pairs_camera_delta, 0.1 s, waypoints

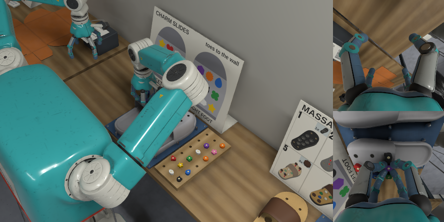R -76 -41 1391, 1 69 73, -100 -4 5, 13, tips 0 -13 123, 14 0 122, 0 13 123, -13 0 123. L -303 -233 1485, 0 69 73, 67 54 -51, 109, tips 0 61 123, 61 0 123, 0 -61 123, -61 0 123. Base. Camera 1075, -1 -69 -73

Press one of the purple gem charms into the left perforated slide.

R: position x=+0 y=+1 z=+1 rotation rx=+0.0 ry=-0.5 rz=-0.4 grip=+10 thumb thumb_x=+0 thumb_y=-3 thumb_z=-1 index index_x=+3 index_y=+0 index_z=-1 middle middle_x=+0 middle_y=+6 middle_z=-1 ring ring_x=-6 ring_y=+0 ring_z=-1 | L: position x=+0 y=+0 z=+0 rotation rx=+0.1 ry=+0.3 rz=+0.4 grip=-1 thumb thumb_x=+0 thumb_y=+1 thumb_z=+0 index index_x=+0 index_y=+0 index_z=+0 middle middle_x=+0 middle_y=+0 middle_z=+0 ring ring_x=+0 ring_y=+0 ring_z=+0 | base forward=+0 left=+0 turn_left=-0.1
